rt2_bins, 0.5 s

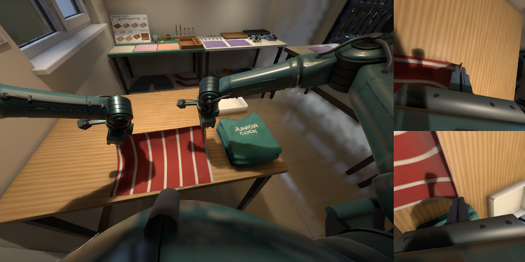R 525 -113 915, 35 -1 -93, 93 0 35, 2. L 514 226 909, 35 43 -84, 93 -9 34, 2. Base. Head -10 46. Camera 108 -14 1316, 68 -12 -72, -17 -99 0

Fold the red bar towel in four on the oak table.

0 174 127 123 129 115 128 254 172 128 124 127 117 125 253 128 128 128 128 128
